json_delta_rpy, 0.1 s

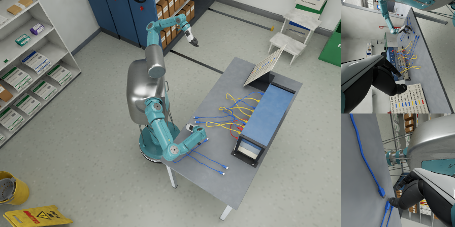R 332 -209 860, 30 53 -80, -87 49 0, 14, tips 15 26 124, 15 68 125, 6 43 74. L 412 348 1192, 64 1 -76, -1 100 0, 15, tips 15 -26 124, 15 -68 125, 6 -44 74. Base. Camera 260 -1094 2526, -5 52 -85, 100 -4 -9

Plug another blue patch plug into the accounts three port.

{}
